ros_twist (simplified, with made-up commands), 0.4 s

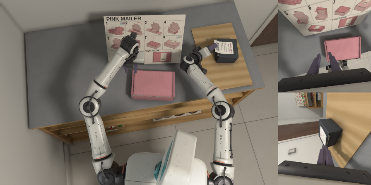R 775 -253 107, 66 -65 -39, -3 49 -87, 0. L 556 192 187, 0 0 -100, 4 -100 0, 34. Base. Camera 37 111 1373, 32 2 -95, 8 -100 0

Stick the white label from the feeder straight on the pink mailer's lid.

right_twist: {linear: {x: -0.037, y: 0.052, z: 0.129}, angular: {x: 0.01, y: 0.00, z: 0.26}}
right_gripper: {position: 0.000}
left_twist: {linear: {x: 0.000, y: 0.000, z: 0.000}, angular: {x: 0.00, y: 0.00, z: 0.00}}
left_gripper: {position: 0.034}
cmd_vel: {linear: {x: 0.000, y: 0.000}, angular: {z: 0.000}}
